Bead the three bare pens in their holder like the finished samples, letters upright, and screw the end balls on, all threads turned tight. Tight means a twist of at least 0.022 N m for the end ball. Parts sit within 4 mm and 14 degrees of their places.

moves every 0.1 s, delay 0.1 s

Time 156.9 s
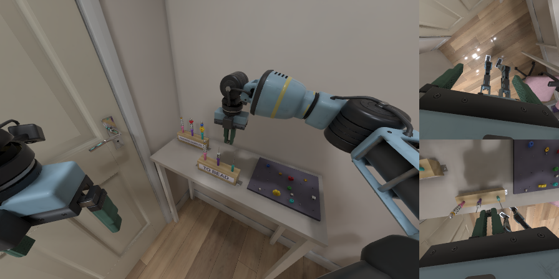C537 R515584362501600501589500455011e574539315 L446563273500600500597500525110e377508239

R488515503500501501500
R498513501
R500506500500500500500
R500501500
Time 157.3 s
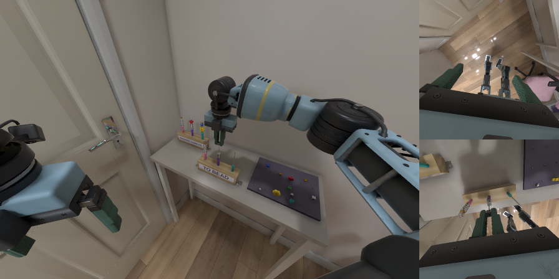C537 R511589363500600501588500453011e571541316 L446563273500600500597500525110e377508239

R500500500
hold
R500502500
R500504500
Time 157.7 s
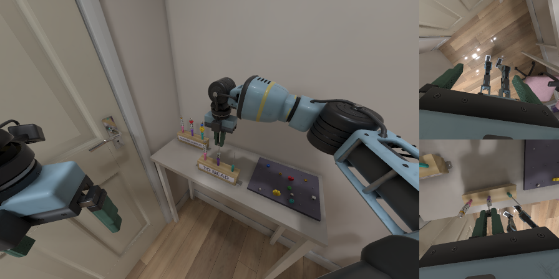C537 R510590363500600501588500453011e571541316 L446563273500600500597500525110e377508239

R500505500
R500505500
R500506500
R500506500
